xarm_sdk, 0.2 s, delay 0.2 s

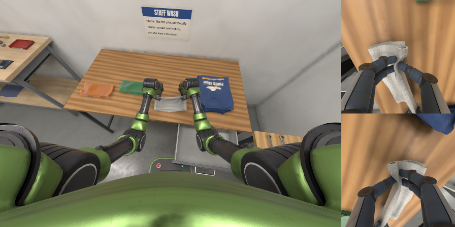R 636 -101 897, -2 0 -100, -91 -41 2, 3, tips 0 -10 143, 12 9 145, -12 11 145. L 635 91 896, -2 0 -100, 91 -41 -2, 1, tips 0 8 142, 12 -10 145, -12 -11 145. Base. Head 0 63. Camera 98 0 1663, 45 0 -89, 0 -100 0
right.set_servo_cartesian([636.1, -100.8, 896.5, 179.1, 0.5, -65.8])
right.set_gripper_position(18)
right.move_thumb(0.0, -9.9, 143.0)
right.move_index(11.5, 8.9, 144.7)
right.move_middle(-11.5, 10.9, 145.1)
left.set_servo_cartesian([634.7, 90.7, 896.5, -179.1, 0.4, 65.9])
left.set_gripper_position(8)
left.move_thumb(0.0, 7.7, 142.3)
left.move_index(11.5, -10.3, 144.8)
left.move_middle(-11.5, -10.9, 144.9)
base.move(0.0, 0.0, 0.0)
head.move(-0.1, 63.0)

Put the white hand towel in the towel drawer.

right.set_servo_cartesian([629.9, -101.0, 907.5, 180.1, 0.1, -65.8])
right.set_gripper_position(4)
right.move_thumb(0.0, 9.0, 132.7)
right.move_index(11.5, -5.1, 138.7)
right.move_middle(-11.5, -5.0, 138.1)
left.set_servo_cartesian([629.6, 90.8, 907.5, -180.2, -0.2, 65.9])
left.set_gripper_position(0)
left.move_thumb(0.0, -10.0, 132.5)
left.move_index(11.5, 4.7, 138.1)
left.move_middle(-11.5, 4.0, 138.2)
